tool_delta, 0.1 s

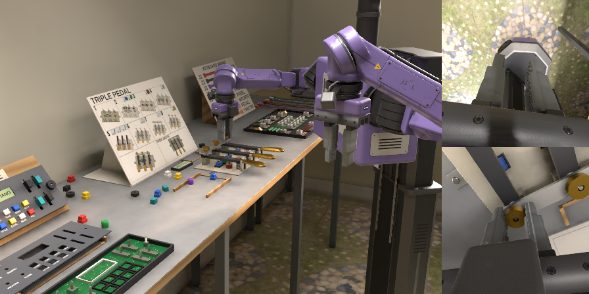R 13 528 1851, 0 100 0, -70 0 -71, 25. L 234 332 1004, 0 100 0, -76 0 65, 27. Base. Camera 597, 0 30 96, 100 0 0

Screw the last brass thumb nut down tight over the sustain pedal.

R501499500501500565489 L500500500 B500500500
